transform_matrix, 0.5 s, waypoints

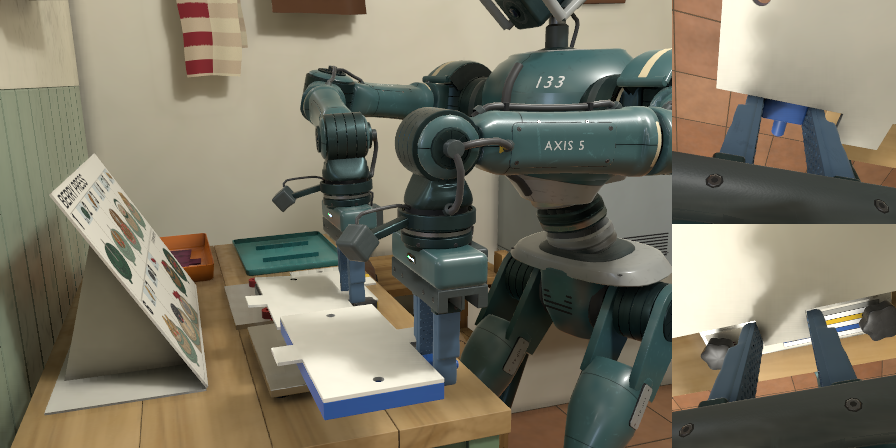R 502 41 93, -2 1 -100, -33 -94 -1, 35. L 594 309 110, 0 -1 -100, -32 -95 1, 29. Base. Camera 977 726 381, -54 -81 -23, -83 56 -4
right matrix: 0.942 -0.334 -0.017 0.502 -0.334 -0.943 0.012 0.041 -0.020 -0.006 -1.000 0.093; gripper: 0.035
left matrix: 0.948 -0.317 0.004 0.594 -0.317 -0.948 -0.009 0.309 0.006 0.008 -1.000 0.110; gripper: 0.029
base: 0.000 0.000 0.000

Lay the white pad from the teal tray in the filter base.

right matrix: 0.943 -0.333 -0.016 0.502 -0.333 -0.943 0.013 0.041 -0.019 -0.007 -1.000 0.079; gripper: 0.032
left matrix: 0.948 -0.318 0.001 0.594 -0.318 -0.948 -0.006 0.309 0.003 0.005 -1.000 0.111; gripper: 0.000
